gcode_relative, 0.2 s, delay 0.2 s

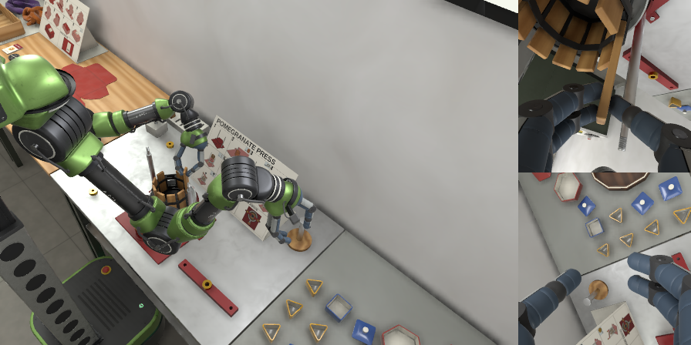R 354 -714 477, 14 -36 -92, -88 38 -28, 42, tips 0 -30 145, 12 29 147, -12 29 146. L 420 -231 258, -63 -24 -74, 50 -85 -15, 3, tips 0 10 144, 12 -8 146, -12 -10 146. Base. Camera -144 -953 1291, 53 39 -75, 65 -76 6

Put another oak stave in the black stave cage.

T1 G91 G1 X-0.4 Y0.3 Z0.3 A0.0 B0.0 C0.0 S42.2
T2 G91 G1 X-0.1 Y0.1 Z-2.1 A0.0 B0.0 C0.0 S0.0
T2 M100 (thumb) 0.0 1.6 1.4
T2 M100 (middle) 0.0 1.1 -1.1
